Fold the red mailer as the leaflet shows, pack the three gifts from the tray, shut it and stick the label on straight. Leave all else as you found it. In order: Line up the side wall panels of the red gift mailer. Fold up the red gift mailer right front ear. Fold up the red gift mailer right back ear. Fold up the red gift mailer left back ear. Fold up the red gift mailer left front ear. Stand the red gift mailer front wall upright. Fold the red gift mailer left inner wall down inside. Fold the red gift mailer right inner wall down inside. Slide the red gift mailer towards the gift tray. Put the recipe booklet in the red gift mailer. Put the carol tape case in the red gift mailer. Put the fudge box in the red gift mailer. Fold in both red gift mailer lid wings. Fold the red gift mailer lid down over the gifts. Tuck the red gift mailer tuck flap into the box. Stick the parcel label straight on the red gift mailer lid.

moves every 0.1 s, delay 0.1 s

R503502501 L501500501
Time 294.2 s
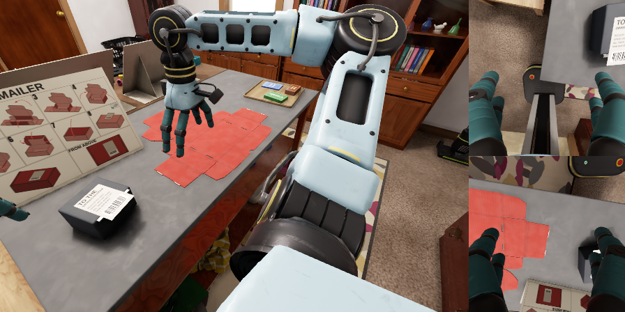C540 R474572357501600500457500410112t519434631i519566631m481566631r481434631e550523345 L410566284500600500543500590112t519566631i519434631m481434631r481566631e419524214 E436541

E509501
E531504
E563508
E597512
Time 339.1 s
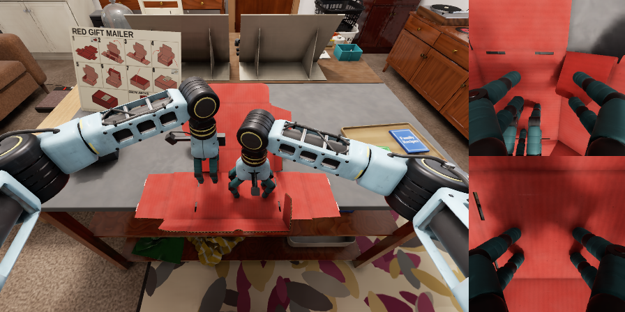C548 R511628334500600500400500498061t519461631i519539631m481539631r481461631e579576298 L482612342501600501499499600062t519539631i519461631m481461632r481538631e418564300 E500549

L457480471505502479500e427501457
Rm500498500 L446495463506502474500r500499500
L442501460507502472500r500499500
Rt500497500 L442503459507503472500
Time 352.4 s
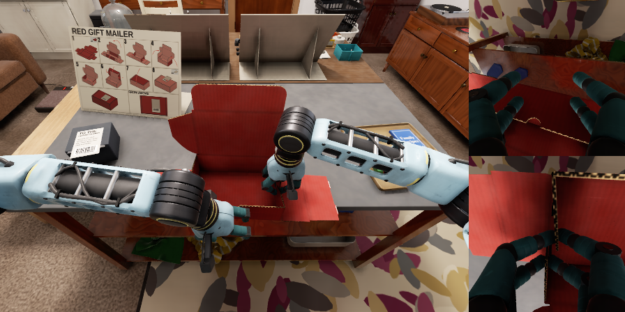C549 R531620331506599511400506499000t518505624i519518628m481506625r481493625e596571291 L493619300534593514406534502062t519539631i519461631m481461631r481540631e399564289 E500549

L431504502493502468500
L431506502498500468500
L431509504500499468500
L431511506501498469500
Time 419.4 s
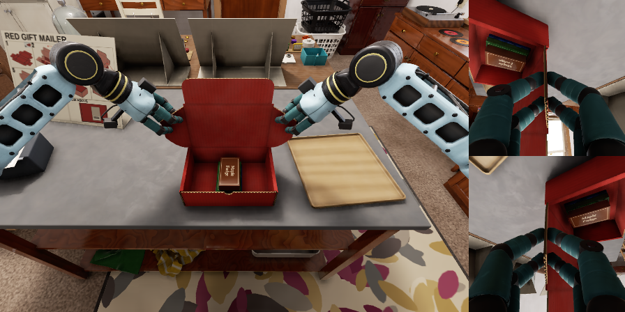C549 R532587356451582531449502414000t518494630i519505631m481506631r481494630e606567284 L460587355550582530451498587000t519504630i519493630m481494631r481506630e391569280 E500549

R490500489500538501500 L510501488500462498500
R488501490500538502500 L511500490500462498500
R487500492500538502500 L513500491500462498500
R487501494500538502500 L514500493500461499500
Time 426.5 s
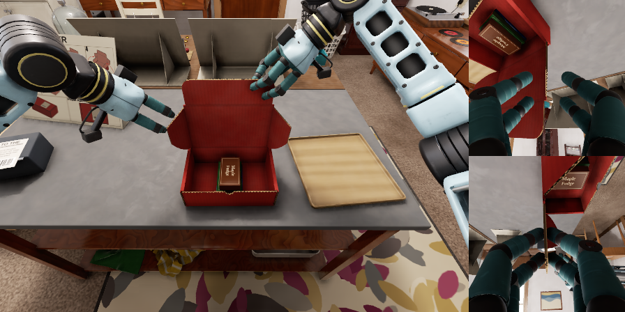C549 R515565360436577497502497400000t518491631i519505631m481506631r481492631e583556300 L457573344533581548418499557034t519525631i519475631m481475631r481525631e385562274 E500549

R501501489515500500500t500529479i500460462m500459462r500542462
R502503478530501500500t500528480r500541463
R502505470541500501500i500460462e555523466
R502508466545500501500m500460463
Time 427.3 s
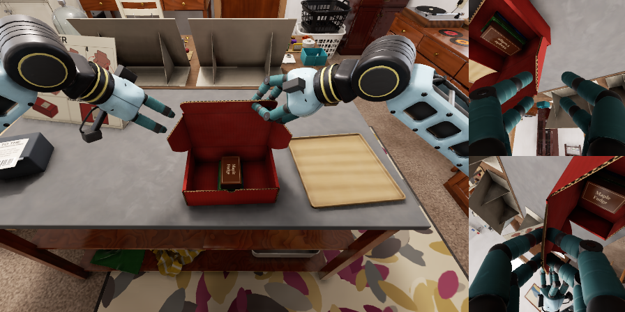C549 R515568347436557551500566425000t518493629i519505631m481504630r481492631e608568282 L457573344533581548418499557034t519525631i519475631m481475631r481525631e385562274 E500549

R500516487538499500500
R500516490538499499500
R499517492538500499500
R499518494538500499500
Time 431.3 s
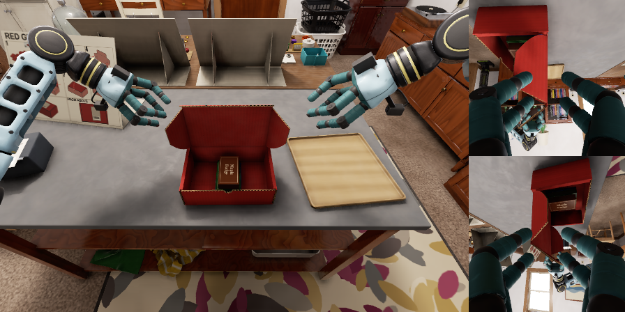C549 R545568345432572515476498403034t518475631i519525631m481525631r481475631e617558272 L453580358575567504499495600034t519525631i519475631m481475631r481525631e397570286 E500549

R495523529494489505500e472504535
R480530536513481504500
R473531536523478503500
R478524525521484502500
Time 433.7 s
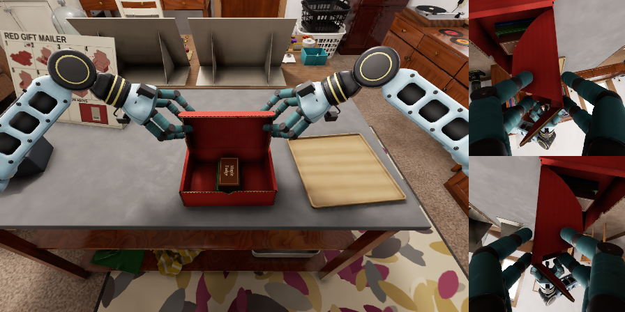C549 R522582350426565515502525403033t518475631i519524631m481525631r481474631e607566283 L469582349574565518498475597034t519525631i519475631m481475631r481526631e392575279 E500549

R500514477518500501500 L500514477518501500500
R500516478518500501500r500501500 L500515478518501500500r500498500
R500517479518500500500i500501501 L501517479518501500500
R500517480517499500500r500502500 L501518480518500500500r500497500
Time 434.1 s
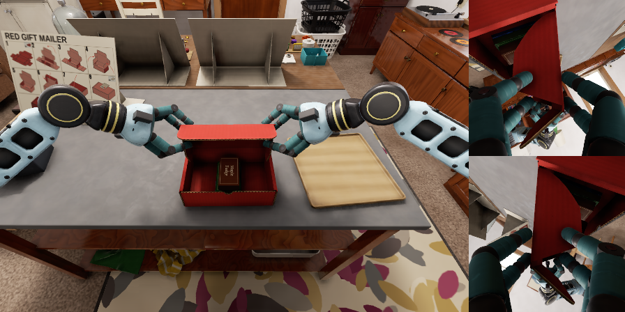C549 R522587343425559530501546411034t518475631i519525631m481525631r481474631e615568273 L469586342574560532499454589034t519525631i519475631m481475631r481527631e384576267 E500549

R500518481517499500500 L501519481517500500500r500497500
R500520482517499501500 L500520482517500500500
R500521483518500501500 L500521483517500500500r500497500
R500522484518500501500r500502500 L500522485518500500500
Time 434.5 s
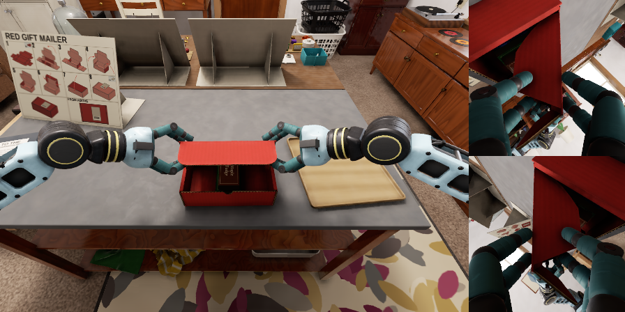C549 R522593337425552541502564423034t518475631i519525631m481525631r481475631e620568264 L469592336573552544499436577034t519525631i519475631m481475631r481525631e379574256 E500549

R500522486518500501500 L501522486518501500500
R500523488518500500500 L501523487518501500500r500498500
R500522489517500500500 L501523489517500500500
R499516492512500500500 L501516492512500500500t499500500
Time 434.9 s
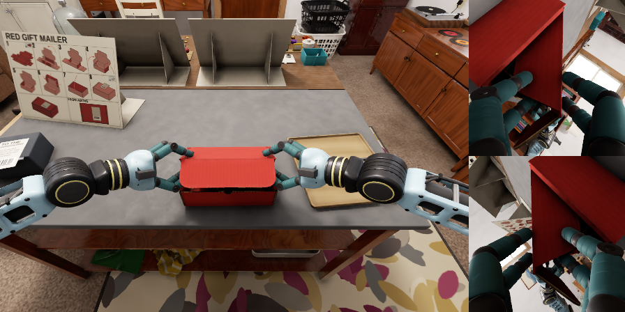C549 R522600333425541552501579439035t518475631i519526631m481525631r481476631e622569257 L469600332573541554499421561034t519525631i519475631m481475631r481525631e376571249 E500549

R501508496504500501500 L499509497504500499500t499500501
R508501503493502504500i500500499 L491501504493498496500
R518496510483505507500 L482497510483495493500t500499501
R524493515475508508500r500499500 L476492514475492491500t500499500r500499500
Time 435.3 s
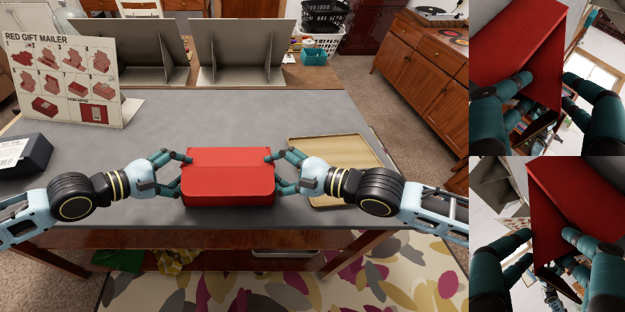C549 R524602332425538553499580441035t518475631i519526631m481525631r481476631e623569255 L468602331574538556497419559035t518526632i519475631m481475631r481524631e375570246 E500549

R525489517470509507500 L475489515470491492500
R523485516467508504500 L477485516467492495500r500501500
R519482515464507501500 L480482515464493498500m500502500
R517480515463506499500i500499501 L482480515463494500500e510512530
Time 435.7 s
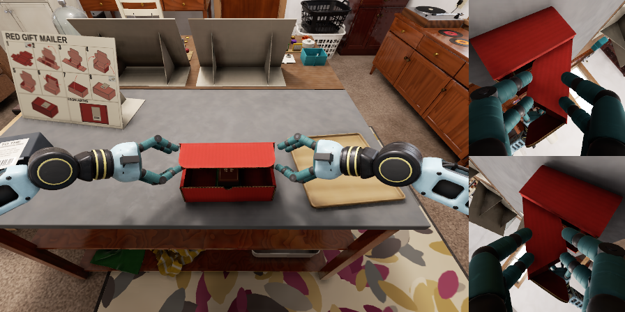C549 R532599338427551545486554417035t518475631i519526631m481525631r481475631e624565256 L460598336572550547483446583034t518525632i519475631m481474631r481524631e374567248 E500549

R517480515462506497500 L482480515462494502500e514511539
R517480515462506497500e484497537 L482480515462494502500
R517480515462506497500e480494541 L483480515462494502500
R517480516462506497500e476492543 L483481515462494502500m500499500
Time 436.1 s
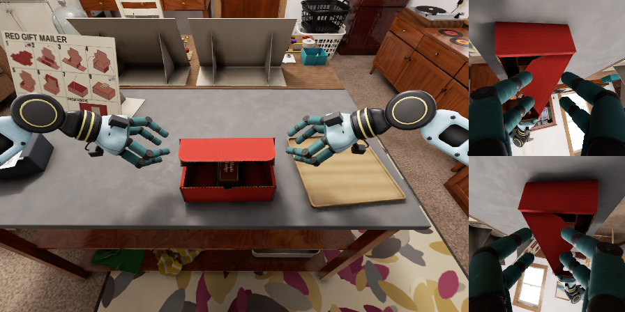C549 R538592343430568523480512403034t518475631i519525631m481525631r481475631e620564265 L453592341569568525477488597034t518525632i519475631m481476631r481525631e379570259 E500549

R515482515464505497500e474490541 L484482514464494502500
R510487510475504498500e479493531 L489488509475496502500
L495494504
hold
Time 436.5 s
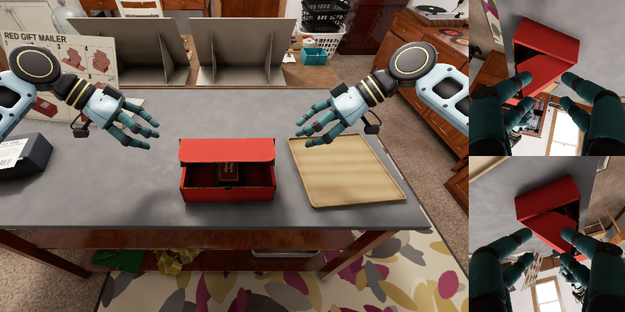C549 R543586347432574499475476406034t518475631i519525632m481525631r481475631e612562278 L448586345568574502471524593034t518525632i519475631m481475631r481525631e387570273 E500549

hold
R500501499500500499500
hold
hold
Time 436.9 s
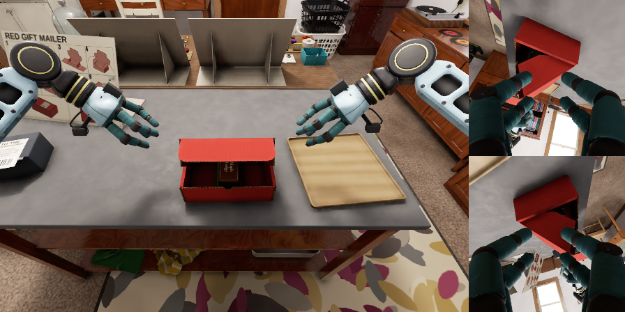C549 R543586347433574499474475407034t518475631i519525632m481525631r481475631e611562279 L448586345567574501471525592034t518525632i519475631m481475631r481525631e387570275 E500549

R484490491505493492500t500494500i500506500m500506500r500494500 L501510518491490501500t501494500i500506500m500505500r500494500
R468478481510485483500t500487500i500513500m500513500r500488500 L501518537482479501500
R455470475513479476500t500489500 L501525552475471502500m500505500
R451469475513478475500m500508500 L502528555474469502500t500496499i500505499m500504499r500496499
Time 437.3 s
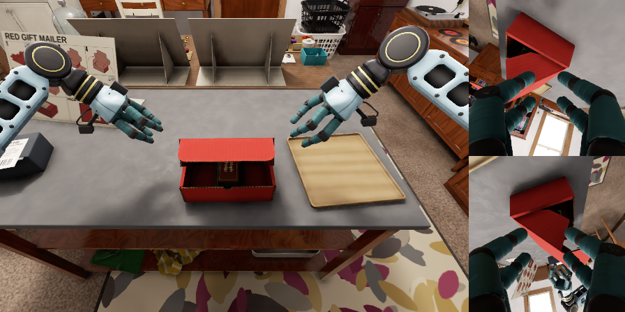C549 R537581344443582498482484403049t518466631i519532632m481532631r481468631e609560282 L448589353567575501459536584025t519520632i519479631m481478631r481520631e390570279 E500549

R448476478508480475500 L508529551474469502500t500500499i500501500m500502500r500499500
R445484482502484476500r500498500e442468539 L517530543475470502500
R441496488494489477500e427470539 L530531529477472502500t500501500
R439505493488494478500 L542533516479475502500
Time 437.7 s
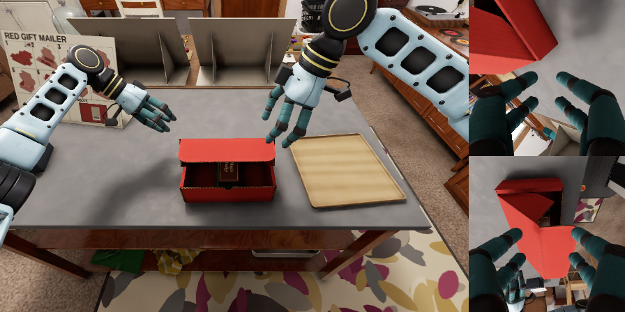C549 R519574336470595494501494400058t518463631i519537632m481537631r481463631e595551294 L451599370566576500434557549022t519519631i519481631m481481631r481519631e406569293 E500549

R439512495486496478500e409478524 L549534508480477502500
R444516496486498480500e410480513 L552534504481478501500
R460520497491498486500 L548534501483480501500
R478524498495500492500 L542532498486482501500
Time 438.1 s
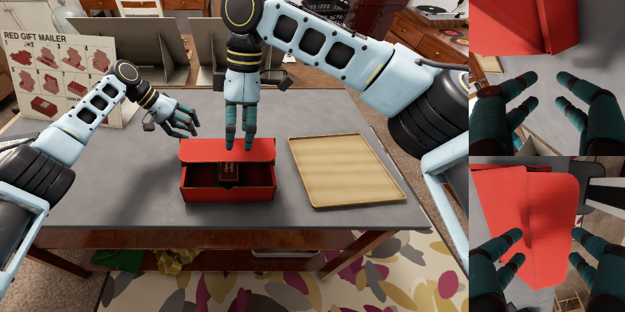C549 R499577334497597477503477403058t518463631i519537631m481537631r481463631e566542303 L468611373565576498425564514022t519519631i519481631m481481631r481519631e419571298 E500549

R492526498 L529527495491488500500
R499524499 L516521492495494500500
R501517499 L505516491
R500510498502500501500 L501513490
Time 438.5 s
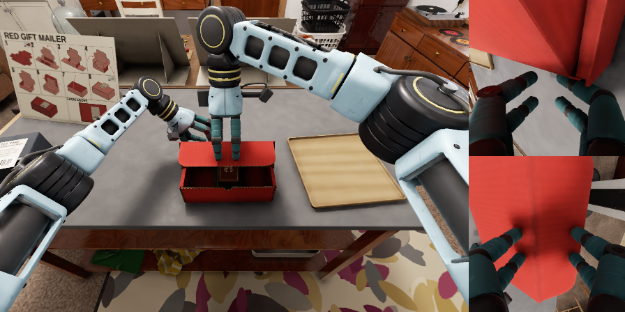C549 R495586334501597474502474403058t518463631i519537631m481537631r481463631e556544304 L477620372565576498424564497022t519519631i519481631m481481631r481519631e424575298 E500549

R501510495511500501500 L500509493
R501514493521500501500t500499500
R501516492525500501500e529495498
R501515495523500501500e523492497
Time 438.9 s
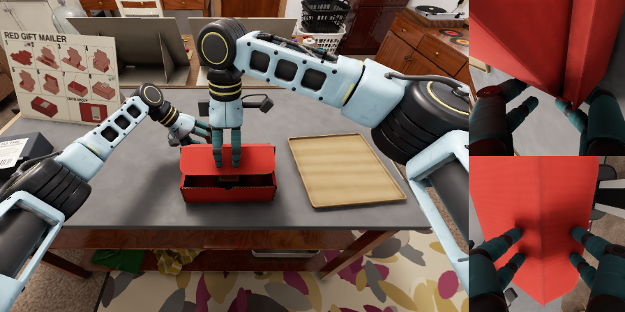C549 R496589333501599489502489401059t518462631i519538631m481538631r481462631e561545304 L477623370565576498424565497022t519519631i519481631m481481631r481519631e422578297 E500549

R501513498519500501500i500499499e515494498
R501513501515500500500m500499500 L500501499
R501513503512499500500
R501512505509499500500e504506500
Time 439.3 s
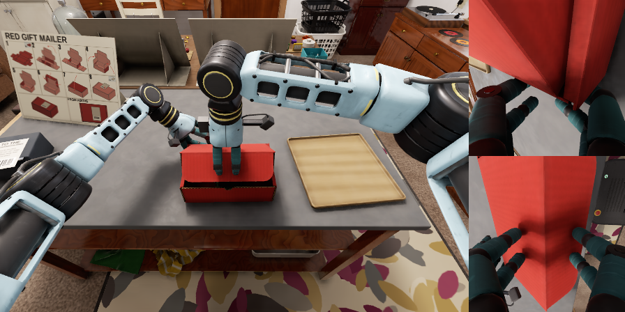C549 R496594334500599512502512401060t518462631i519538631m481538631r481462631e568544303 L477623370565576498424565497022t519519631i519481631m481481631r481519631e422578297 E500549

R501512506507500500500e501509501
R501512507m500498500e499508501
R500512507503500500500i500498501
R500512506
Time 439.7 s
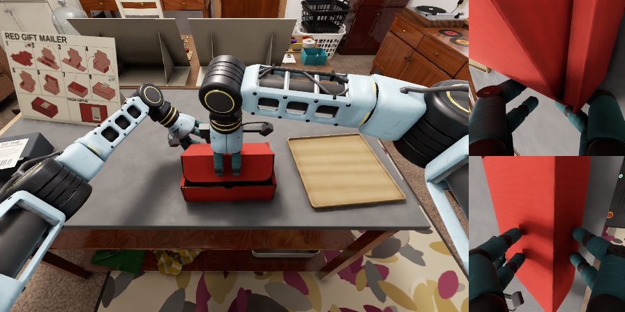C549 R496598336500598519502519402061t518462631i519539630m481539631r481462631e569546304 L477623370565576498424565497022t519519631i519481631m481481631r481519631e422578297 E500549

R500510505502500500500i500497501m500497500
R501508502503500500500m500496500
R501509498507500501500i500496500
R501511494512500501500
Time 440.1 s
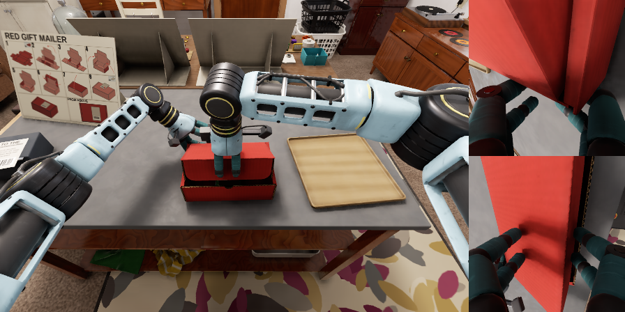C549 R496600337500598522502522402061t518462631i519539631m481539631r481462631e569548304 L477623370565576498424565497022t519519631i519481631m481481631r481519631e423578297 E500549

R501515492516500501500i500496500m500495500
R501516491516500500500i500496500
R500513492505500500500i500496500
R500508493492500500500 Lt499500501
